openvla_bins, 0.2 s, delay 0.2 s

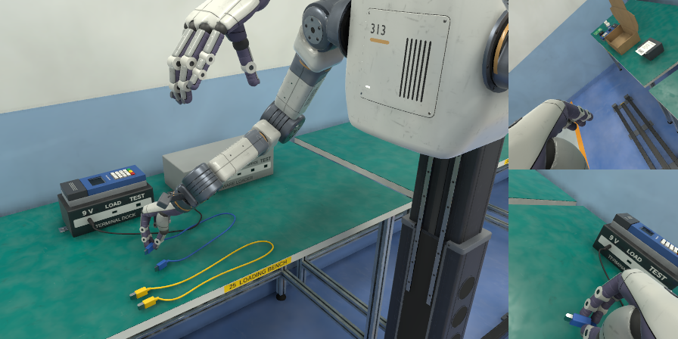R -251 180 1091, -20 93 31, -83 -33 44, 4, tips 14 36 124, 25 54 126, 7 56 125, -10 43 56, -22 42 51. L -50 -116 600, 1 90 43, 82 -25 51, 96, tips 15 12 123, 21 -106 124, 4 -106 125, -13 -107 122, -28 -104 102. Base. Camera 677, -1 -90 -43

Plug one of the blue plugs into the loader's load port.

134 115 138 108 146 134 0 128 128 128 128 128 128 128 128 128 128 128 128 128 128 128 128 128 128 128 128 128 255 128 128 128 128 128 128 128 128 128 128 128 128 128 128 128 128 128 128
